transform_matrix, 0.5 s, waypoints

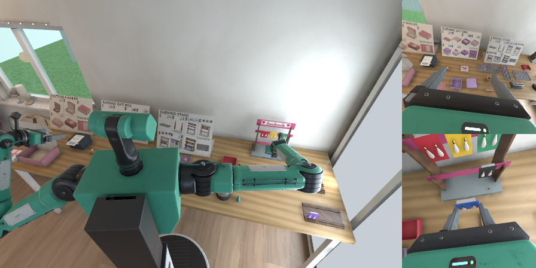R 500 -720 125, 54 -14 -83, -25 -97 0, 47. L 337 452 488, 80 -29 -53, -34 -94 0, 110. Base. Camera -413 -236 1096, 76 -2 -65, -3 -100 -2
right matrix: 0.804 -0.255 0.537 0.500 -0.215 -0.967 -0.138 -0.720 0.555 -0.005 -0.832 0.125; gripper: 0.047
left matrix: 0.498 -0.343 0.796 0.337 -0.186 -0.939 -0.288 0.452 0.847 -0.004 -0.532 0.488; gripper: 0.110
base: 0.000 0.000 0.000

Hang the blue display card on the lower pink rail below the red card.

right matrix: 0.815 -0.255 0.520 0.582 -0.214 -0.967 -0.139 -0.685 0.539 0.002 -0.843 0.103; gripper: 0.045
left matrix: 0.498 -0.343 0.796 0.337 -0.186 -0.939 -0.289 0.452 0.847 -0.004 -0.531 0.488
